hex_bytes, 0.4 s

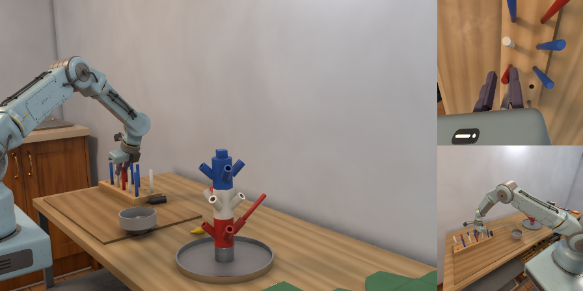R -355 410 1647, -33 91 25, 60 0 80, 23. Base. Camera 521, 0 20 98, 100 3 0

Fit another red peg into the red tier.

7F980A7EF7F480081BFE5800800800
